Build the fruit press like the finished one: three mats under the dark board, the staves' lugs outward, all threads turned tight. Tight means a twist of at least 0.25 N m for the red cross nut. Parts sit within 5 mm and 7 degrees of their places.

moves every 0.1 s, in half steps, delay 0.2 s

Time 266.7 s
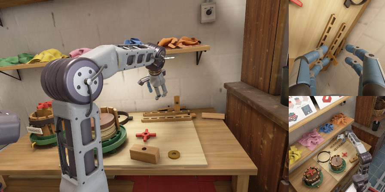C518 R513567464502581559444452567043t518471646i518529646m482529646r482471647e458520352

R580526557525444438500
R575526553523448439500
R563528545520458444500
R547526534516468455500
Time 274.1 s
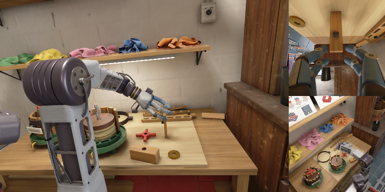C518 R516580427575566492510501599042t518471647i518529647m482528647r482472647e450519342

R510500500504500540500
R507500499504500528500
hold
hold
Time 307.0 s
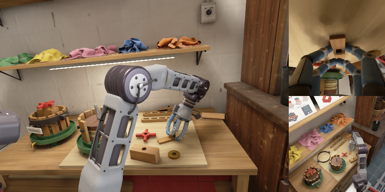C518 R520606423448585488522500403026t518483646i518525647m482504642r482494642e484530370

R485446509528478506500t500510497i500481494m500497499r500503499
R473448514547464509500t500508498i500483495m500499500r500501500
R462456517563452509500t500509497i500482495m500498499r500502499
R454466518569446507500t500512495i500480493m500495497r500506497
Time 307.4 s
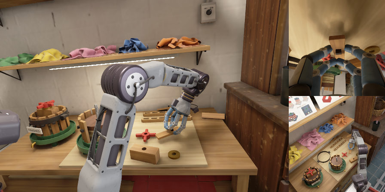C518 R517596425447584496535517408027t518482647i518525647m482505643r482493643e481527367

R448472521572444505500t500515494i500478492m500492496r500508496
R445474520575446502500t500517493i500475491m500490495r500511495
R442476520576446499500t500518493i500473490m500488494r500513494
R441478518576448497500t500520492i500470488m500486493r500515493
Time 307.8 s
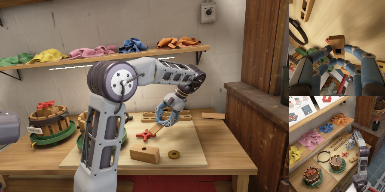C518 R506590430441579515563557447027t518482647i518525647m482505642r482493643e473523360

R441482518578450493500
R444486516579452487500
R447492516579454481500
R450498517580456478500
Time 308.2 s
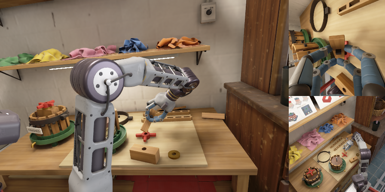C518 R494586434436569534575566507026t518483647i518525647m482505642r482494643e465521353

R454502516580458476500
R459510512572464475500
R469518509558474477500
R482518506538484483500
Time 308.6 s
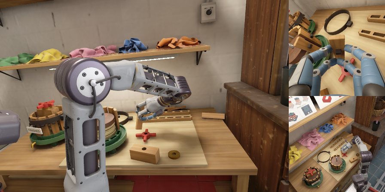C518 R484586437434557549573535558026t518483647i518525647m482505642r482494643e459519348

R492510503518492491500
Rt500514495i500478493m500493497r500507497
Rt500509497i500485496m500499500r500501500
hold
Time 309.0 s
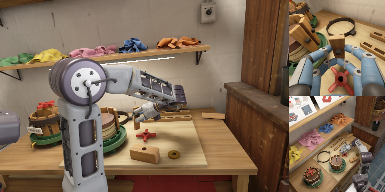C518 R482588438434552554571518568026t518483647i518525647m482505643r482494643e458519347

R498508497502500496500r500501499
R495524494509500488500i500484495
R495532494509502485500
R498530497505502491500
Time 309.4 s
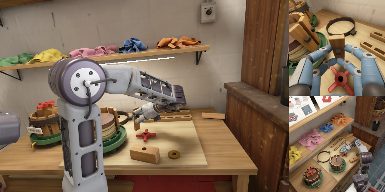C518 R481590438436553555571514569027t518482647i518525647m482506643r482492643e457519346

R499520498
hold
Rt500511496i500483495m500496499r500503499
Rt500513495i500480494m500494497r500506497
